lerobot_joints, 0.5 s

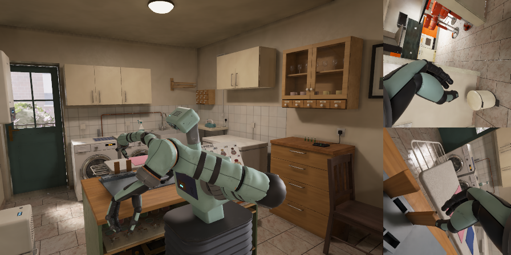R joints 54 113 -101 39 127 -59 43, 123 -901 1014, -36 -2 -93, 5 -100 0, 21, tips 12 23 105, 18 56 106, 3 56 105. L joints 81 100 -43 106 119 -85 18, 503 378 1170, 20 30 -93, -84 54 -1, 15, tips 13 -26 105, 17 -54 105, 4 -53 105. Torso joints 217. Base. Camera 640 903 1474, -53 -84 -12, -85 53 -1
{"right_j1.pos": 54.2, "right_j2.pos": 112.6, "right_j3.pos": -101.1, "right_j4.pos": 39.0, "right_j5.pos": 126.6, "right_j6.pos": -59.4, "right_j7.pos": 42.8, "right_grip.pos": 25, "right_thumb_x.pos": 12.4, "right_thumb_y.pos": 22.9, "right_thumb_z.pos": 104.7, "right_index_x.pos": 17.6, "right_index_y.pos": 56.1, "right_index_z.pos": 105.6, "right_middle_x.pos": 3.1, "right_middle_y.pos": 56.0, "right_middle_z.pos": 105.3, "left_j1.pos": 80.9, "left_j2.pos": 99.6, "left_j3.pos": -43.2, "left_j4.pos": 106.2, "left_j5.pos": 118.9, "left_j6.pos": -85.0, "left_j7.pos": 18.4, "left_grip.pos": 19, "left_thumb_x.pos": 13.0, "left_thumb_y.pos": -25.7, "left_thumb_z.pos": 104.6, "left_index_x.pos": 17.4, "left_index_y.pos": -53.6, "left_index_z.pos": 105.3, "left_middle_x.pos": 3.6, "left_middle_y.pos": -53.0, "left_middle_z.pos": 104.8, "t1.pos": 217.4, "forward.pos": 0.0, "left.pos": 0.0, "turn_left.pos": 0.0}

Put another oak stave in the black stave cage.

{"right_j1.pos": 50.8, "right_j2.pos": 110.3, "right_j3.pos": -104.7, "right_j4.pos": 39.8, "right_j5.pos": 129.6, "right_j6.pos": -53.8, "right_j7.pos": 43.6, "right_grip.pos": 27, "right_thumb_x.pos": 12.6, "right_thumb_y.pos": 22.5, "right_thumb_z.pos": 104.7, "right_index_x.pos": 17.6, "right_index_y.pos": 56.7, "right_index_z.pos": 105.6, "right_middle_x.pos": 3.2, "right_middle_y.pos": 56.5, "right_middle_z.pos": 105.3, "left_j1.pos": 80.9, "left_j2.pos": 99.7, "left_j3.pos": -43.1, "left_j4.pos": 106.3, "left_j5.pos": 118.9, "left_j6.pos": -85.0, "left_j7.pos": 18.4, "left_grip.pos": 19, "left_thumb_x.pos": 13.1, "left_thumb_y.pos": -25.0, "left_thumb_z.pos": 103.8, "left_index_x.pos": 17.3, "left_index_y.pos": -53.5, "left_index_z.pos": 105.3, "left_middle_x.pos": 3.6, "left_middle_y.pos": -52.8, "left_middle_z.pos": 104.8, "t1.pos": 217.4, "forward.pos": 0.1, "left.pos": 0.0, "turn_left.pos": 0.0}
